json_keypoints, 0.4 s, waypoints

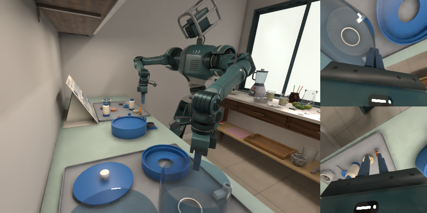R 327 -224 105, 0 -1 -100, 41 91 -1, 23. L 560 490 95, 0 0 -100, -82 -57 0, 3. Base. Camera 920 743 407, -59 -75 -28, -79 60 6
{"right": {"points": [326.7, -223.3, 224.8, 317.8, -243.5, 105.0, 335.3, -204.6, 104.7]}, "left": {"points": [560.0, 490.5, 214.8, 550.7, 483.7, 94.8, 569.6, 497.0, 94.8]}, "base": [0.0, 0.0, 0.000]}

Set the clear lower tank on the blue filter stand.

{"left": {"points": [559.9, 490.4, 225.8, 552.0, 484.6, 105.8, 568.3, 496.0, 105.8]}}
